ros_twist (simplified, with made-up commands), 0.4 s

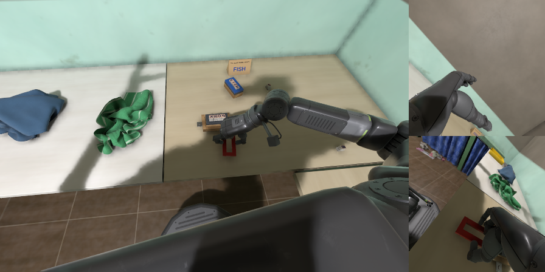R 335 -182 840, -1 0 -100, 24 97 0, 27, tips 17 19 107, 16 76 108, 6 44 63, -10 42 56, -22 42 51. L 398 268 1281, 40 -91 8, -91 -40 -11, 96, tips 15 12 123, 21 -106 124, 4 -106 125, -13 -107 122, -28 -104 102. Base. Head -14 57. Camera 71 -17 1385, 50 -13 -86, -25 -97 1

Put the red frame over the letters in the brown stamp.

right_twist: {linear: {x: 0.058, y: 0.002, z: 0.048}, angular: {x: 0.06, y: 0.07, z: -0.64}}
right_gripper: {position: 0.012}
right_thumb: {thumb_x: 0.000, thumb_y: 0.000, thumb_z: 0.000}
right_index: {index_x: 0.000, index_y: 0.000, index_z: 0.000}
right_middle: {middle_x: 0.000, middle_y: 0.000, middle_z: 0.000}
right_ring: {ring_x: 0.000, ring_y: 0.000, ring_z: 0.000}
right_little: {little_x: 0.000, little_y: 0.000, little_z: 0.000}
left_twist: {linear: {x: 0.000, y: 0.000, z: 0.000}, angular: {x: 0.00, y: 0.00, z: 0.00}}
left_gripper: {position: 0.096}
left_thumb: {thumb_x: 0.000, thumb_y: 0.000, thumb_z: 0.000}
left_index: {index_x: 0.000, index_y: 0.000, index_z: 0.000}
left_middle: {middle_x: 0.000, middle_y: 0.000, middle_z: 0.000}
left_ring: {ring_x: 0.000, ring_y: 0.000, ring_z: 0.000}
left_little: {little_x: 0.000, little_y: 0.000, little_z: 0.000}
cmd_vel: {linear: {x: 0.000, y: 0.000}, angular: {z: 0.000}}
head: {pan: 0.00, tilt: 0.00}
